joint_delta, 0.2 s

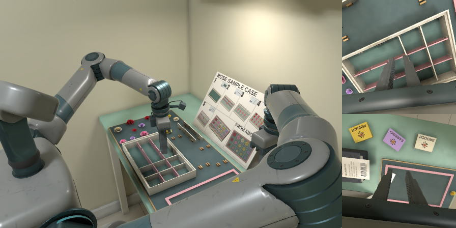R joints 131 35 -126 92 -58 81 -39, 627 -256 173, 1 0 -100, -99 13 0, 34. L joints 114 37 -106 117 -73 81 53, 520 158 80, 0 0 -100, -39 -92 0, 22. Torso joints 528. Base. Camera 76 -581 727, 48 73 -49, 82 -57 -5

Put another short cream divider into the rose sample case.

L480509510443491523322500 B500500500
